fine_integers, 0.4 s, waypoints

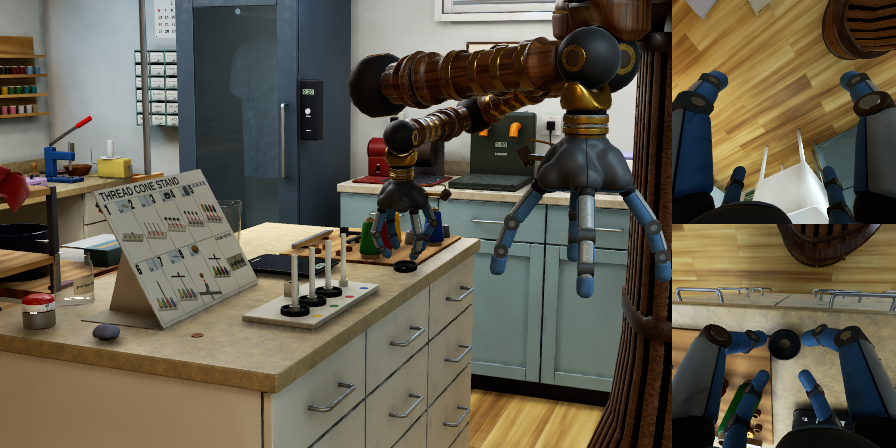R 498 -232 919, -3 -15 -99, 83 55 -11, 73, tips 0 -46 179, 46 0 179, 0 46 179, -46 0 179. L 150 747 1098, 0 0 -100, 0 -100 0, 195, tips 0 110 179, 110 0 179, 0 -110 179, -110 0 179. Base. Camera 248 2052 1376, 18 -97 -17, -98 -18 0
49844,-23228,91929,14604,27232,-2272,7252,0,-4596,17886,4603,34,17869,17,4616,17893,-4608,11,17869,14953,74739,109807,31412,-8,-23,19540,0,10967,17887,10978,-3,17882,0,-10981,17880,-10983,-3,17879,0,0,0

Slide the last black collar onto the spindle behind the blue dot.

49653,-23961,87852,14612,27219,-2255,7231,0,-4585,17890,4615,34,17863,17,4628,17888,-4621,11,17864,14936,74745,109803,31425,-9,-28,19540,0,10967,17887,10978,-3,17881,0,-10981,17880,-10984,-3,17878,-5,-6,-3
